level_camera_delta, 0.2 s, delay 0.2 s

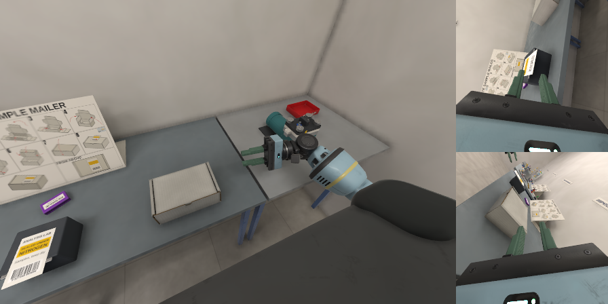R 59 404 352, -98 9 -18, -13 -95 27, 30. L -512 456 -45, 26 20 95, 11 97 -23, 31. Base. Camera 1333, 0 73 69, 100 0 0

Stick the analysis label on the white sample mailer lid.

R500500500 L514513548500500500495 B500500500
